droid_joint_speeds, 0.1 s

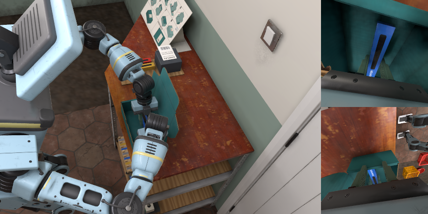R joints 92 35 -71 98 80 -85 -31, 510 -116 86, 0 27 -96, -100 -1 0, 45. L joints 110 16 -105 80 95 -61 -29, 534 12 30, -1 -25 -97, 100 -1 -1, 29. Torso joints 423. Base. Camera 286 -687 1120, 25 56 -79, 94 -32 8

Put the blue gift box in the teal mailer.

[0.00, 0.00, 0.00, 0.00, 0.00, 0.00, 0.00, 0.59, -0.02, -0.01, 0.00, -0.01, -0.01, 0.01, 0.00, 0.60, 0.000, 0.000, 0.000, 0.00]
